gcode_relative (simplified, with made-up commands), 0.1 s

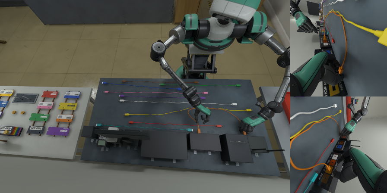R 692 -128 98, 72 -6 -70, 4 100 -4, 14, tips 15 27 124, 15 67 126, 7 44 74, -10 40 66, -21 39 59. L 724 174 14, 70 -1 -71, 1 100 0, 14, tips 15 -27 124, 15 -67 125, 6 -43 74, -10 -41 66, -21 -39 60. Base. Camera 906 -398 939, -41 -11 -91, -7 99 -8

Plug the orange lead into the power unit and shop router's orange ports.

T1 G91 G1 X0.0 Y0.0 Z0.0 A0.0 B0.0 C0.0 S13.7
T2 G91 G1 X-0.4 Y-0.2 Z-0.1 A0.0 B0.0 C0.0 S13.5
